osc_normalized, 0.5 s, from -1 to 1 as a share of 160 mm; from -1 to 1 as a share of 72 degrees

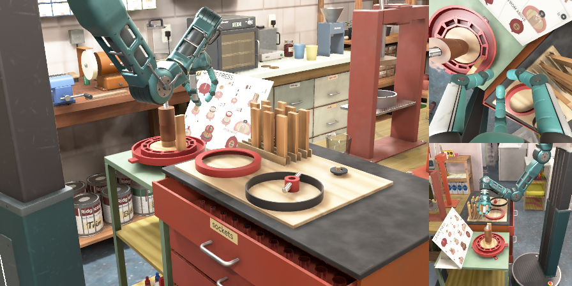R 526 75 149, 12 -1 -99, -5 -100 0, 29, tips 0 -23 152, 19 11 152, -20 11 153. Base. Camera -541 -871 481, 73 61 -32, 63 -77 -4

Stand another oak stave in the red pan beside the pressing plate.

[0.226, -0.556, 0.153, 0.026, 0.047, -0.278, 0.61, 0.000, 0.000, 0.000, 0.000, 0.000, 0.000, 0.000, 0.000, 0.000, 0.000, 0.000, 0.000]
